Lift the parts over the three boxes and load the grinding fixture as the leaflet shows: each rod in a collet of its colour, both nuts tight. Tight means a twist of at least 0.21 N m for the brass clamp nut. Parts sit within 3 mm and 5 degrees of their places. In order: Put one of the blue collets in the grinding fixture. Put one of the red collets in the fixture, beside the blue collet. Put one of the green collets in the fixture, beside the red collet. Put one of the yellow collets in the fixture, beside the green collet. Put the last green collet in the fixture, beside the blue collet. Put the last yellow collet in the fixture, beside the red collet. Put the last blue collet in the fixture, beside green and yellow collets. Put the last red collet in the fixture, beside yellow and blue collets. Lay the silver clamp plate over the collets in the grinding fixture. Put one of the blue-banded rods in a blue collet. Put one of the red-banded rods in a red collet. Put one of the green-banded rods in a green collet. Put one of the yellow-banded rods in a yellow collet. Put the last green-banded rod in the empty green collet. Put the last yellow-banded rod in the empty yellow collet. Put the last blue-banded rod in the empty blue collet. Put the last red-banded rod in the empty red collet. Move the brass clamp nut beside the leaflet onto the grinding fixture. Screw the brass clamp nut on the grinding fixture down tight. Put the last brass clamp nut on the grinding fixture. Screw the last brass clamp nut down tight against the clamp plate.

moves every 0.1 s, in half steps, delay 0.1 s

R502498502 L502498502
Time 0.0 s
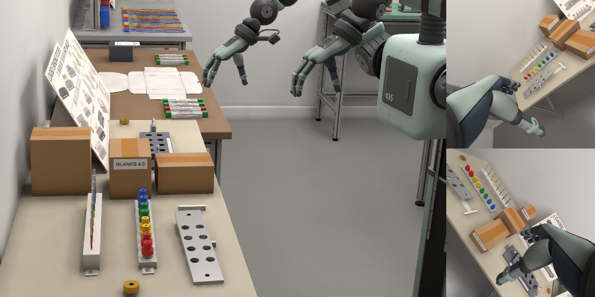C519 R502612708499600500405499468081t513490603i518589604m503590605r489590602e565543770 L548595630500600501595500532081t513510603i518411604m503411605r489410602e632550612

B502502501
B509506504
B517511507
B526517510
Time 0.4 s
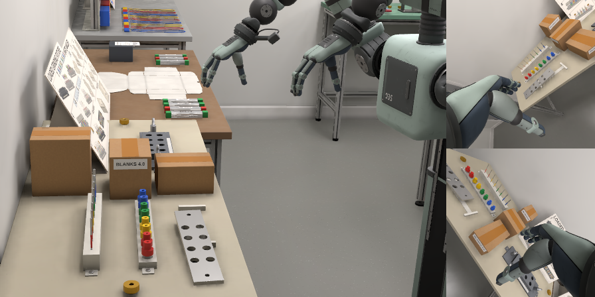C519 R501611706499600500405499467081t513490603i518589604m503590605r489590602e564543768 L548594629500600500595500533081t513510603i518411604m503411605r489410602e631550611

B534523514
B541527517
B546531519
B549534520
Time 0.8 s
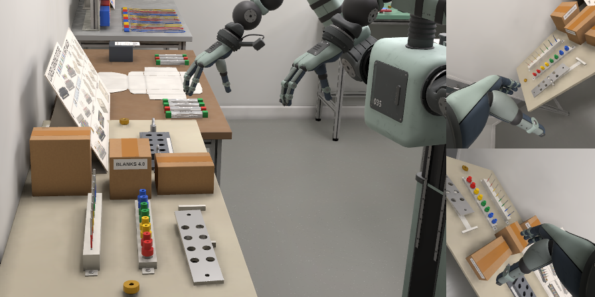C519 R490612684499600500407499463081t513490603i518589604m503590605r489590602e552543752 L539595609500600500593500537081t513510603i518411604m503411605r489410602e625550597

B552536521
B554537522
B554537523
R502500501 B553537522
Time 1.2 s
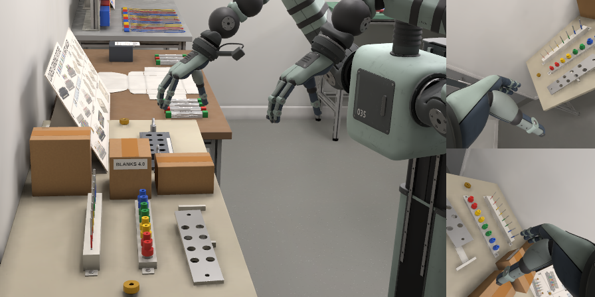C519 R477612652499600500409499457081t513490603i518589604m503590605r489590602e534543725 L531594580500600500590500543081t513510603i518411604m503411605r489410602e617550575

B550534521
B545531519
B541527517
B534523513
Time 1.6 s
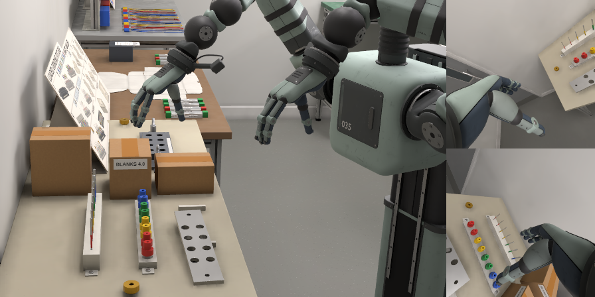C519 R467612624499600500412500453081t513490603i518589604m503590605r489590602e519542697 L525595555500600501588500547081t513510603i518411604m503411605r489410602e612550552

B526518511
B517512508
B509506504
hold
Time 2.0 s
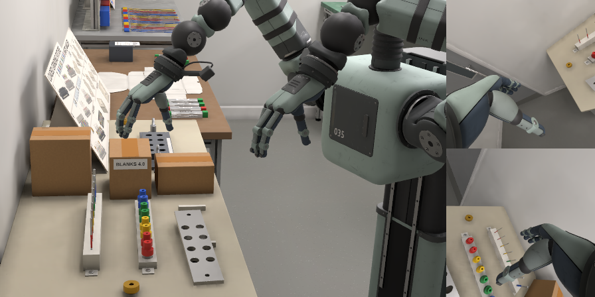C519 R462612606499600500414500449081t513490603i518589604m503590605r489590602e511542681 L523595539500600501586499551081t513510603i518411604m503411605r489410602e609550540

hold
hold
hold
hold
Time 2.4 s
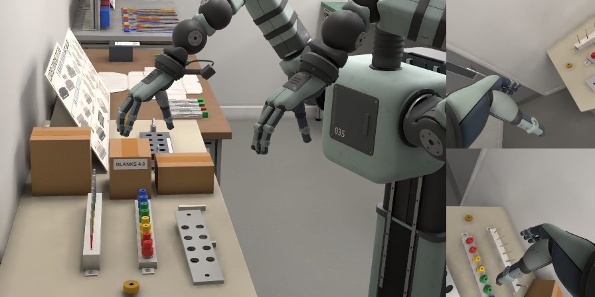C519 R462612608499600500414499450081t513490603i518589604m503590605r489590602e511542680 L523594541500600500586500550081t513510603i518411604m503411605r489410602e609550539

hold
hold
hold
E497500
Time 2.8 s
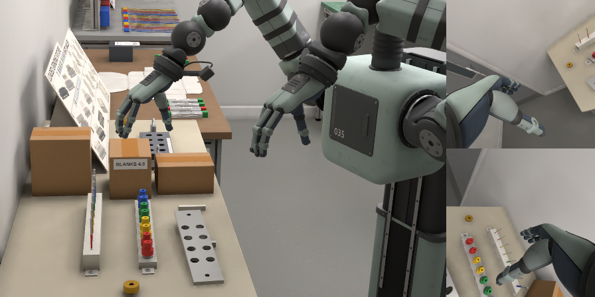C519 R462612607499600500414500449081t513490603i518589604m503590605r489590602e511543680 L522595540500600501586500551081t513510603i518411604m503411605r489410602e608550539

E479500
L500500500 E449499
E416499
E392498
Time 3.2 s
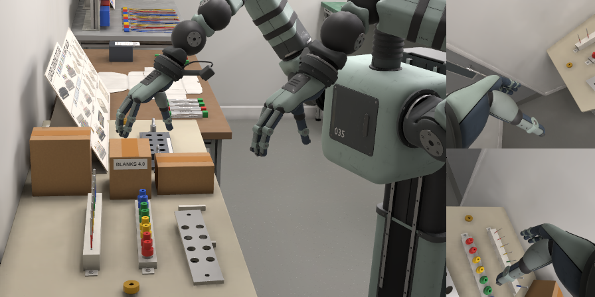C519 R462612607499600500414499450081t513490603i518589604m503590605r489590602e511543680 L522595540500600501586500551081t513510603i518411604m503411605r489410602e608550539

E383498
E393499
E421499
hold
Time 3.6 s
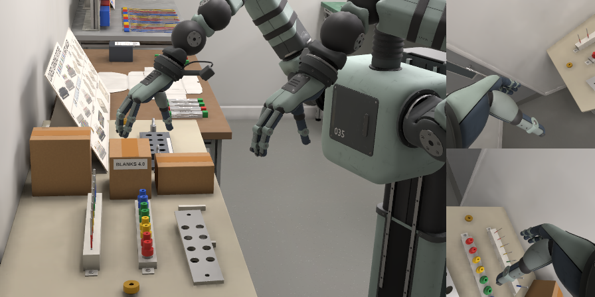C519 R462612607499600500414499450081t513490603i518589604m503590605r489590602e511543680 L522595540500600501586500551081t513510603i518411604m503411605r489410602e608550539

hold
hold
hold
hold
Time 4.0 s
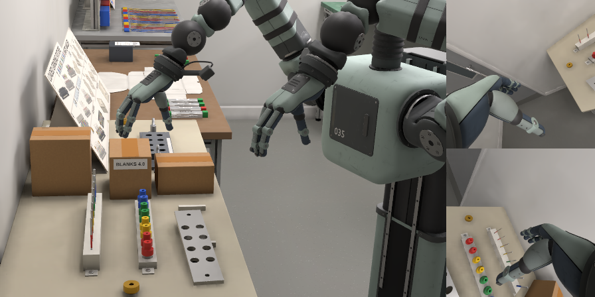C519 R462612607499600500414499450081t513490603i518589604m503590605r489590602e511543680 L522595540500600501586500551081t513510603i518411604m503411605r489410602e608550539

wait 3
Rr500495501
Ri501500500m501500500r500472498
Ri502500500m502500500r501448478
Rr502453460
Rr501474458
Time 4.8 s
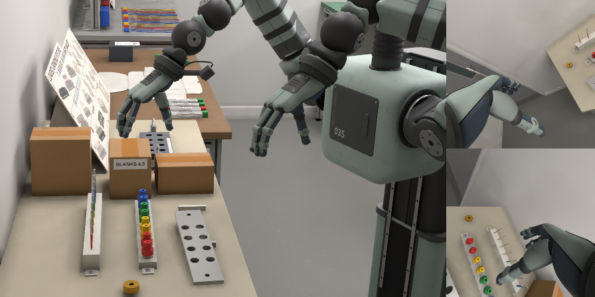C519 R462612607499600500414499450081t513490603i519589604m504590605r491560599e511543680 L522595540500600501586500551081t513510603i518411604m503411605r489410602e608550539

Rr501493476
hold
Rr500500495
R501506510500502500500t500503501i500494501m500497500 L507498494500498500500
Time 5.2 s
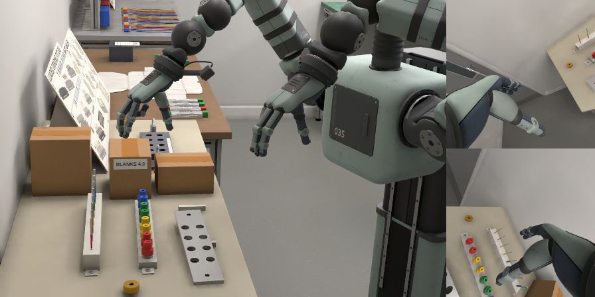C519 R462612607499600500414499450081t513489603i520589604m505590605r491534559e511543680 L522595540500600501586500551081t513510603i518411604m503411605r489410602e608550539

R499520525500504500500t500506501i500491501m500493500 L514498475500496500500
R494534545500508500500t500509501i500489501m500490500 L524500454500492500500
R492548560500512500500t500511500i500489500m500489500 L535500434500488500500
R490558574500514500500t500511500i500489500m500489500 L544500421500484500500
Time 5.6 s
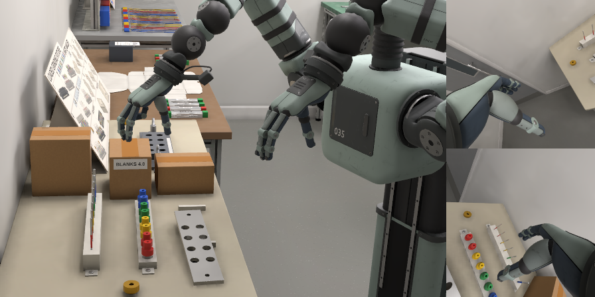C519 R461615610499600500413499451077t513494604i520581605m505585605r491534555e510543683 L524594536500600501585500552081t513510603i518411604m503411605r489410602e611551538

R490564582500514500500t500511500i500489500m500489500 L552500414500482500500e537516489
R489566584500516500500t500511500i500490500m500489500 L555498417500484500500e538514493
R489568584500516500500t500511500i500489500m500489500 L556498426498486501500
R489568584500516500500t500511500i500495500m500489500 L551500438498488499500
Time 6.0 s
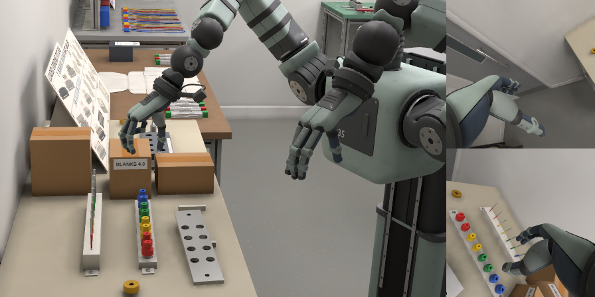C519 R459628626499600500408499461050t513507605i520568606m505571605r491534555e506548693 L534595518500600501578499562081t513510603i518411604m503411605r489410602e619555535

R489566584500514500500t500508500i500495500m500495500 L541500453499490498500
R490564582500514500500t500503500m500496500 L525498472500492500500
R492562573500514500500t500499500i500499500m500499500 L512498490
R493556556500512500500t500506499i500496499m500495499
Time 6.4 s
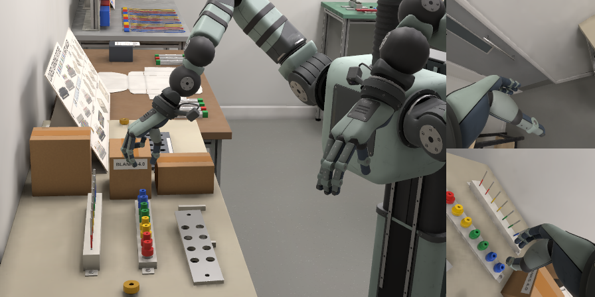C519 R456644645500600500404500472029t513519605i520559606m505560605r491534555e502555703 L543595505500600501573500569081t513510603i518411604m503411605r489410602e624558534

R497548532t500501500i501500500m500499500e479534514
R499534513t500503500i500498500m500498500
R501516504t500499500i500501500m500501500
Ri500501500m500501500
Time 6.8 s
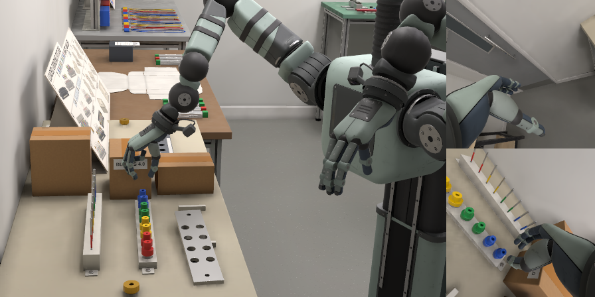C519 R455655653500600500403500477025t513520604i520558605m505558605r491534555e498561707 L543594505500600501572500569081t513510603i518411604m503411605r489410602e624558534

hold
hold
hold
hold
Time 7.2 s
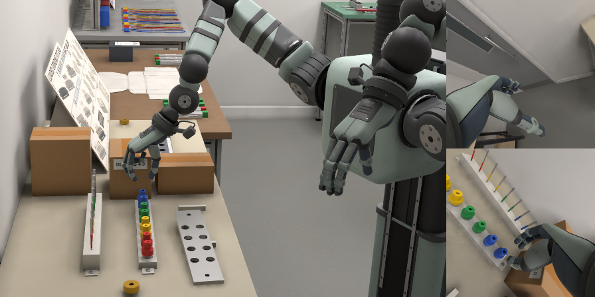C519 R455655653500600500403500477026t513520604i520558605m505558605r491534555e498561708 L544595505500600501572500569081t513510603i518411604m503411605r489410602e624558534

L501498504
R502496501
hold
hold
L502498501
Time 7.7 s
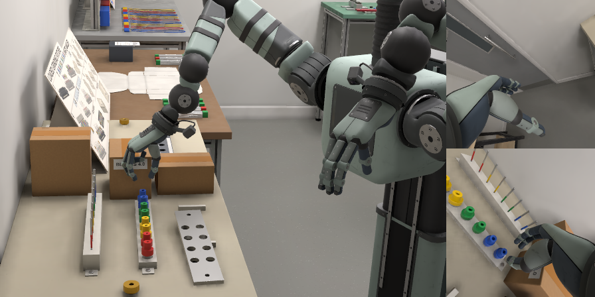C519 R455655653500600500403500477026t513520604i520559605m505558605r491534555e498561708 L543594505500600501572500569081t513510603i518411604m503411605r489410602e624558534

R501502502
R500518500
R501536498
R501544496
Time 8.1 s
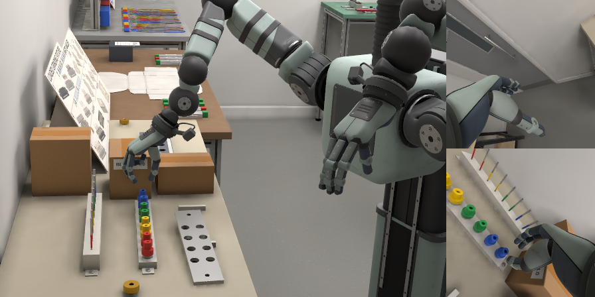C519 R455657653500600500403500477026t513520604i520559605m505558605r491534555e497562707 L544594505500600501572500569081t513510603i518411604m503411605r489410602e624558534

R501542496
R501526498
hold
hold
